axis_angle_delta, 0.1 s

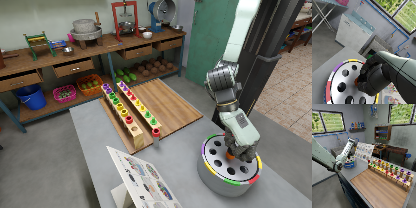R 451 422 162, -1 0 -100, -11 99 0, 26, tips 19 32 148, 31 77 150, 9 79 149, -13 50 71. Camera 840 594 648, -32 -69 -65, -90 43 0

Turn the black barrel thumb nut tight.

position: 0.0 0.0 0.0; rotation: -0.01 -0.02 -1.00 19.6; gripper: 1.2; thumb: 0.3 2.4 -0.7; index: -0.2 -1.2 -0.4; middle: -0.1 -1.3 -0.5; ring: 0.0 0.1 -0.3
